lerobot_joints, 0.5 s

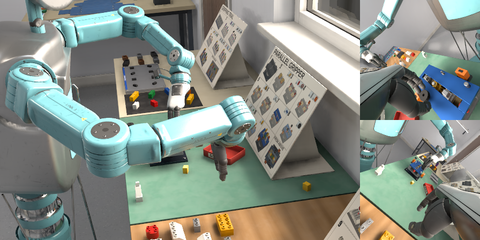R joints 83 58 -70 78 115 -81 -73, 524 -319 133, 0 0 -100, 2 100 0, 18, tips 15 24 124, 15 70 126, 6 43 74. L joints 102 30 -107 95 123 -47 -57, 461 35 94, 0 -3 -100, 26 97 -3, 30, tips 15 -24 124, 24 -69 125, 7 -69 125. Torso joints 232. Base. Camera 305 -1354 773, 11 90 -42, 99 -15 -6
{"right_j1.pos": 82.7, "right_j2.pos": 58.4, "right_j3.pos": -69.7, "right_j4.pos": 78.3, "right_j5.pos": 115.0, "right_j6.pos": -80.8, "right_j7.pos": -73.1, "right_grip.pos": 19, "right_thumb_x.pos": 14.9, "right_thumb_y.pos": 23.5, "right_thumb_z.pos": 123.9, "right_index_x.pos": 15.1, "right_index_y.pos": 70.1, "right_index_z.pos": 125.6, "right_middle_x.pos": 6.1, "right_middle_y.pos": 43.4, "right_middle_z.pos": 74.3, "left_j1.pos": 102.2, "left_j2.pos": 29.9, "left_j3.pos": -107.3, "left_j4.pos": 94.9, "left_j5.pos": 122.8, "left_j6.pos": -46.6, "left_j7.pos": -57.5, "left_grip.pos": 31, "left_thumb_x.pos": 15.3, "left_thumb_y.pos": -24.5, "left_thumb_z.pos": 123.9, "left_index_x.pos": 23.8, "left_index_y.pos": -69.3, "left_index_z.pos": 125.2, "left_middle_x.pos": 6.7, "left_middle_y.pos": -69.2, "left_middle_z.pos": 125.5, "t1.pos": 232.0, "forward.pos": 0.0, "left.pos": 0.0, "turn_left.pos": 0.0}

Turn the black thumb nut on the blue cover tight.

{"right_j1.pos": 82.7, "right_j2.pos": 58.4, "right_j3.pos": -69.7, "right_j4.pos": 78.2, "right_j5.pos": 115.0, "right_j6.pos": -80.8, "right_j7.pos": -73.2, "right_grip.pos": 19, "right_thumb_x.pos": 15.1, "right_thumb_y.pos": 23.3, "right_thumb_z.pos": 124.0, "right_index_x.pos": 15.0, "right_index_y.pos": 69.9, "right_index_z.pos": 125.6, "right_middle_x.pos": 5.7, "right_middle_y.pos": 43.5, "right_middle_z.pos": 73.8, "left_j1.pos": 114.9, "left_j2.pos": 30.5, "left_j3.pos": -124.1, "left_j4.pos": 108.4, "left_j5.pos": 105.2, "left_j6.pos": -22.0, "left_j7.pos": -16.3, "left_grip.pos": 31, "left_thumb_x.pos": 15.1, "left_thumb_y.pos": -24.6, "left_thumb_z.pos": 123.9, "left_index_x.pos": 23.6, "left_index_y.pos": -69.8, "left_index_z.pos": 125.8, "left_middle_x.pos": 6.8, "left_middle_y.pos": -69.1, "left_middle_z.pos": 125.5, "t1.pos": 232.0, "forward.pos": 0.0, "left.pos": 0.0, "turn_left.pos": 0.0}
